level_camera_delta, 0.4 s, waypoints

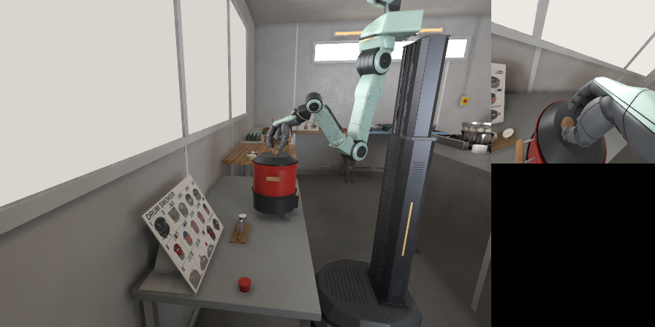R 144 218 1173, -24 97 -1, -62 -15 77, 38, tips 20 27 149, 31 84 150, 8 84 149, -13 48 79. Base. Camera 597, 0 25 97, 100 0 0

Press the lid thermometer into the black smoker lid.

R500500500500500500516t499478502i495524502m498474473r500500501 B500500500
